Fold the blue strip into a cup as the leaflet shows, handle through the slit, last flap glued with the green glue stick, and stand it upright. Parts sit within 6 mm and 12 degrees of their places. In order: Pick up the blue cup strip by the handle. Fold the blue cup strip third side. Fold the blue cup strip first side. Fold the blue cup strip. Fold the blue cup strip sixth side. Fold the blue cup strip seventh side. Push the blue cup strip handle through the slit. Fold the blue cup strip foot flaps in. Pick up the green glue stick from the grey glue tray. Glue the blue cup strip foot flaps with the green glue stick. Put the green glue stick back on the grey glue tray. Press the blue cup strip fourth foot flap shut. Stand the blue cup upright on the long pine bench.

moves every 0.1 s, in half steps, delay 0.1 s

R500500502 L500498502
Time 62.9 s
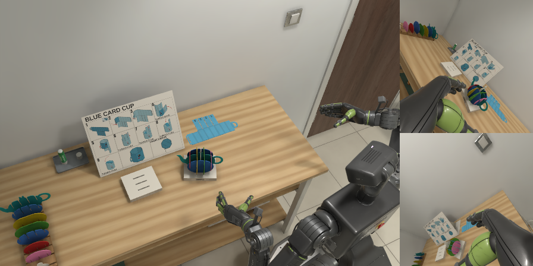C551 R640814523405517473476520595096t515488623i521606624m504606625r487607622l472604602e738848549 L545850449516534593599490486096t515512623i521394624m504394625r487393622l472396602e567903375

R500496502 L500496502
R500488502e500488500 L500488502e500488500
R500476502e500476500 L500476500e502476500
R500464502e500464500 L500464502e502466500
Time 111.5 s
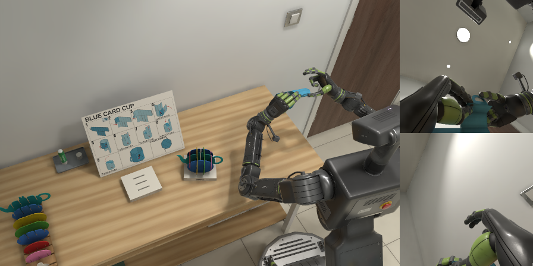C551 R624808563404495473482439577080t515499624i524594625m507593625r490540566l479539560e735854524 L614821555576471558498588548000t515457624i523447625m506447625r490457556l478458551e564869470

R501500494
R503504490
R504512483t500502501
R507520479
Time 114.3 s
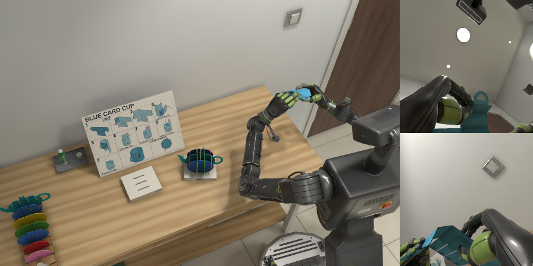C551 R620833572401494484487473595021t515529624i523565625m506565625r490540566l478539560e734860519 L614820555576471558498588548000t515457624i523447625m506447625r490457556l478458551e564869470

Rt500505500i500495500m500495500
hold
Rt500505500i500495500m500495500
Rt500504500i500495500m500495500
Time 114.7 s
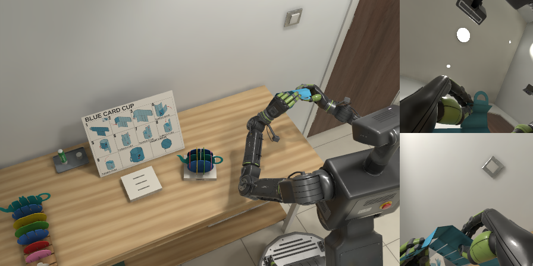C551 R620833572401494485487473595013t515533624i523561625m506561625r490540566l478539560e734860519 L614821555576471558498588548000t515457624i523447625m506447625r490457556l478458551e564869470

Rt500504500i500495500m500495500
Rt500504500i500495500m500495500
Rt500504500i500494500m500495500
Rt500504500i500495500m500495500
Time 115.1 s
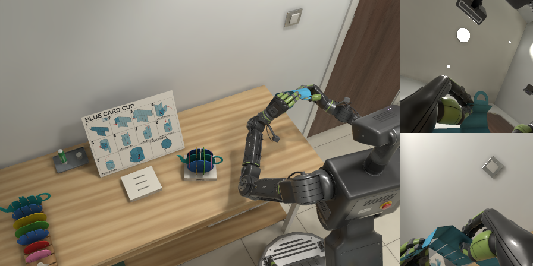C551 R620833572401494485487473595003t515537624i524555626m506555625r490540566l478539560e734860519 L614821555576471558498588548000t515457624i523447625m506447625r490457556l478458551e564869470

Rt500505500
Rt501507497i499496498m500497498l500500499
Rt502521490i497489495m499491494r500500497l501500498
Rt504533482i495483492m498485490l501500497
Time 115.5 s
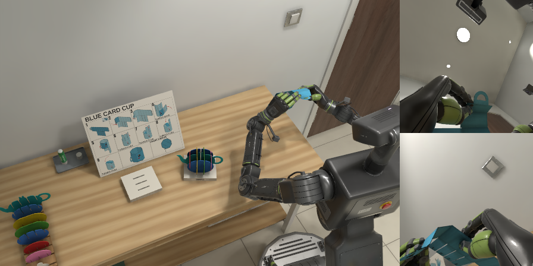C551 R620833572401494485487473595000t515540624i524552626m506552625r490540566l478539559e734860519 L614821555576471558498588548000t515457624i523447625m506447625r490457556l478458551e564869470

Rt505536480i495482491m498483490r500500497
Rr500500497l501500497 Lt502474487i497514493m499514491
Ri492485492m497483490r500500497 Lt501491496i499505498m500505497
Rr500500497l501501498 Lt500501500i500499500m500499500
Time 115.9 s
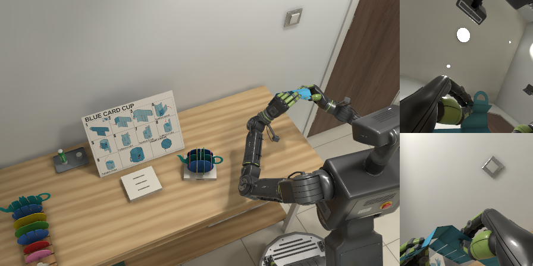C551 R620833572401494485487473595000t515541624i525550625m507552625r490540562l479539556e734860519 L614821555576471558498588548000t514457624i523447625m505447625r490457556l478458551e564869470

Ri493483491m498483489r500500497l500500498 Lt500503500i500497500m501497500
Lt500504500i500495500m500495500
Ri493484492r500501497l500500498 Lt500513500i501487500m500488500r500502504l500502503
Li501491500m500491500r500501504l501503505
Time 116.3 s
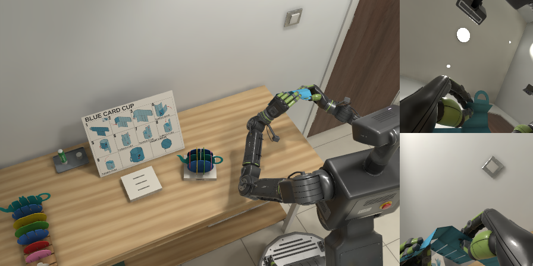C551 R620833572401494485487473595000t515541624i525550625m506552625r490540559l479539554e734860519 L614821555576471558498588548004t515461624i523442625m506443625r490457556l478458551e564869470

Lt500508500i500495500r500502507l500501503
Rt506535480i495482490r500501499l500501499 Ll501501505
Lr500500503
L497500494t500506500i500494500m500494500r500500502l501501504
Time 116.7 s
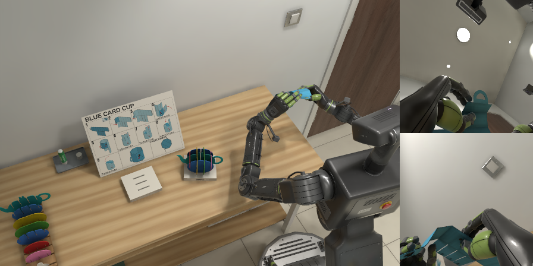C551 R620833572401494485487473595000t515541623i523551625m506551625r490541557l479540552e734860519 L614821555576471558498588548021t515471624i523435625m506435625r490460563l478460557e564869470

Ri495482491r499501499l500501499 L481506483t500518500i500482500m500482500r500500502
L465508471t500529500i500471500m500474501
L466492460t500525500i500476500m500476500r500500501
L475470455
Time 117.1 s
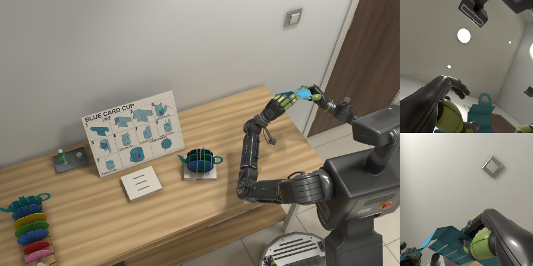C551 R620833572401494485487473595000t515541623i525550625m506552625r490542556l478541551e734860519 L609822551576471558497588548065t515493625i523412626m506414626r490460565l479461559e562869466

L487448455
L496438460498500498500
L504442473486492498500
L510452486471482498500
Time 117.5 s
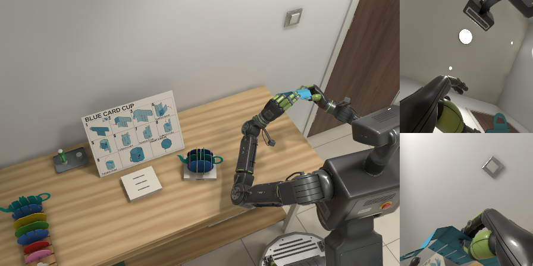C551 R620833572401494485487473595000t515541623i525550625m506552625r490542556l478541551e734860519 L606811542575472559497589546083t515503624i523404625m506404625r490460566l479461559e556868460

L513458494459474498500
R499496496506500501500 L514460500449468497500
R500490488527500506500 L517464504445466496500
R503484481548500513500e454558462 L520468509447466496500
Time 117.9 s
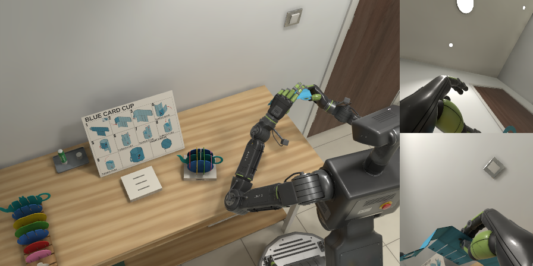C551 R620833571401494484487468594000t515541623i525550625m506552625r490542556l478541551e734860519 L608803543561495579492599513084t515503624i523404625m506404625r490460566l479461559e549866451

R505482479557500516500 L518470514449466495500
R505484479557502516500 L518468516447466496500
R505480479557502518500 L518468516447468498500
R505482479557500518500 L520470515447468498500
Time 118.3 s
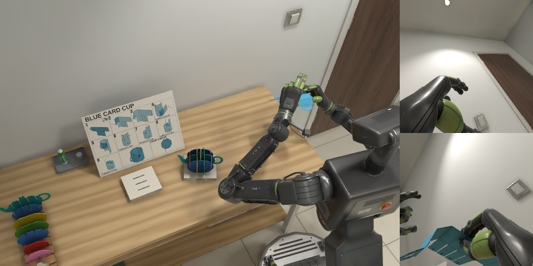C551 R621829567402490482493432573000t515541623i525550625m506552625r490542556l478541551e723871511 L612798546541527587497596472084t515503624i523404625m506404625r490460566l479461559e542856459

R505480479559500518500 L521470517447466498500
R505478479559500518500t507535480i493481490r500501500 L521470517445466498500
R505478477561500517500 L521474517443466498500
R505480477561498517500 L518482516445468498500
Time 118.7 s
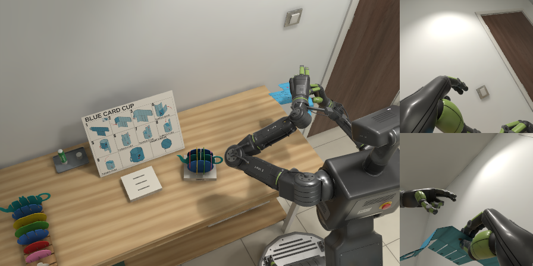C551 R621825563404487477504407536000t515541624i525550625m506552625r490542556l478541551e712874510 L615794551522560577510577437084t515503624i523404625m506404625r490460566l479461559e548837485

R505478477561498517500 L516494512455472498500
R502480475559500516500 L512506510468478501500
R501486482540500510500e492474529 L505526505480488501500
R501492492 L502546502
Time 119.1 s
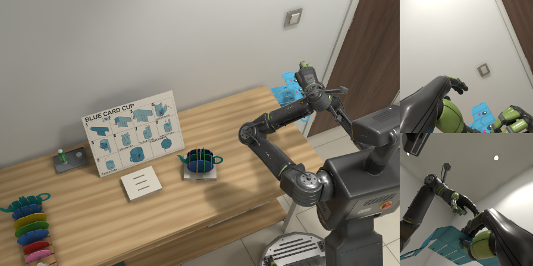C551 R622821558405487471516401493000t515541624i524550625m506552625r490543556l478541551e704869516 L618795553510581558523555420084t515503624i523404625m506404625r490460566l479461559e561821501

L500558500
L500562498e485546478
L500544498e485530482
hold
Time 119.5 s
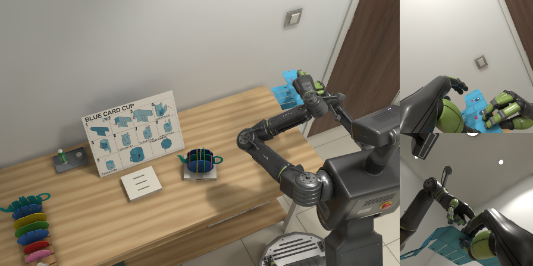C551 R622821558405487471516402490000t515541624i524550625m506552625r490543556l478541551e705867519 L618807553509582557524554419084t515503624i523404625m506404625r490460566l479461559e560828498

hold
hold
L500516500508500501500
L498534502516500500500
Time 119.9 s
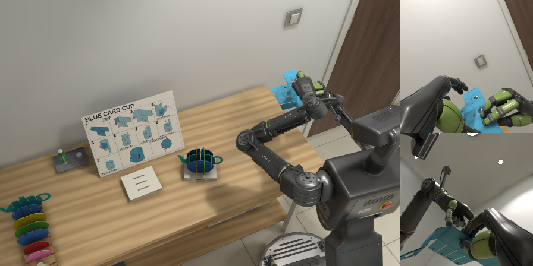C551 R622821558405487471516402491000t515541624i524550625m506552625r490543556l478541551e705867519 L618808554509581558524555420084t515503624i523404625m506404625r490460566l479461559e559829498

L498534500512500500500
L498522500
L501518504
L499518506
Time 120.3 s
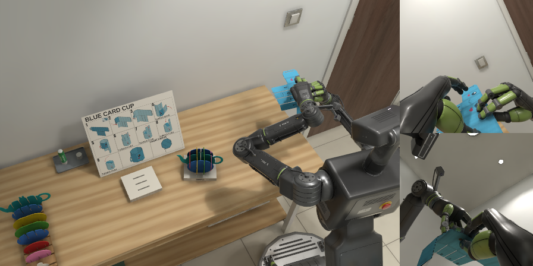C551 R622821558405487471516402491000t515541624i524550625m506552625r490543556l478541551e705867519 L617815554509577563524560424083t515503624i523404625m506404625r490460566l479461559e557836493

L497516510
L496512513
L496510513t501499500
L494506515
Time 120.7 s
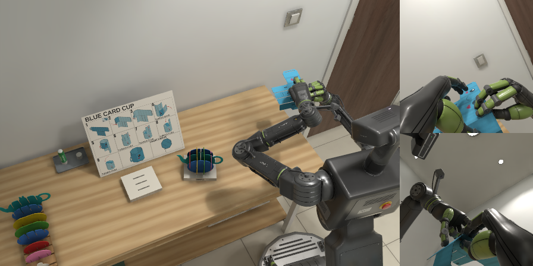C551 R622821558405487471516402491000t515541624i524550625m506552625r490543556l478541551e705867519 L617819557509577563524560423083t515503624i523404625m506404625r490460566l479461559e556839492

L494502517
L496498517
hold
L500496502
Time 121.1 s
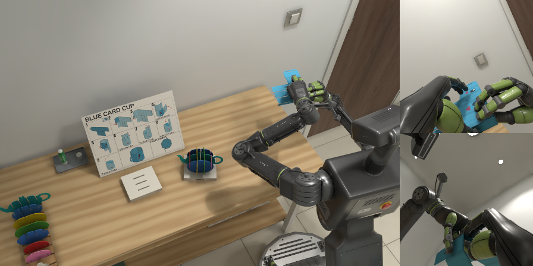C551 R622821558405487471516402491000t515541624i524550625m506552625r490543556l478541551e705867519 L616820561509577563524560423084t516503624i523404625m506404625r490460566l479461559e556839491

Lt499498501
L501498496
L504498485
L508496475t500497501e498496500
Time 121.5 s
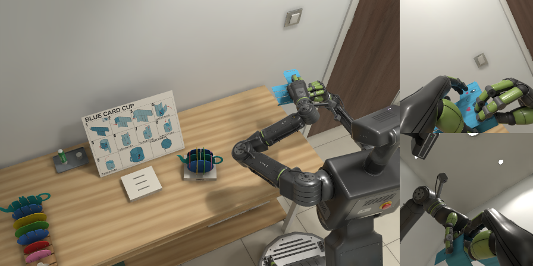C551 R622821558405487471516402490000t515541624i524550625m506552625r490543556l478541551e705867519 L616819561509577563524560423084t515504624i523404625m506404625r490460566l479461559e556839491

L509484466
Ri494480489 L509470466t500499500
L510460470496500499500t500500499
R502498498 L507456479487500496500t500501499
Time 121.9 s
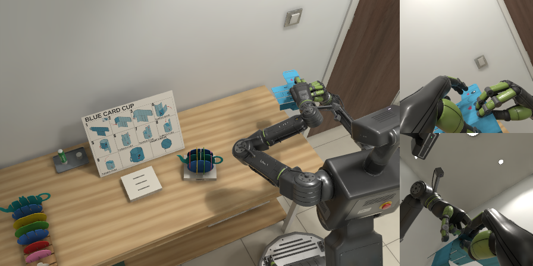C551 R622821558405487470516402491000t515541624i523551625m506551625r490543556l478541551e705867519 L617815554510577563524560423082t515501625i523404625m506404625r490460566l479461559e556837492

L503464490466500491500e519450534
L497476496447500483500e513426531
L498482500439502481500e499414520
L498486500437502481500e494412511
